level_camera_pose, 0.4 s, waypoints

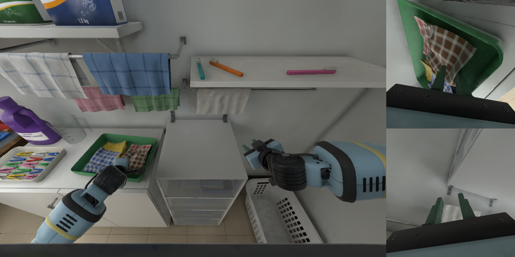R 235 411 342, -3 53 85, -86 43 -29, 35. L -319 555 324, -26 73 63, -10 63 -77, 22. Base. Head 0 43. Camera 1397, 0 68 73, 100 0 0
R559603336497553585414543471035 L420639331474573563490563423022 B500500500 E500500

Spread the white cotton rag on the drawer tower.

R559603335 L423629324474573563490563423025 E499500
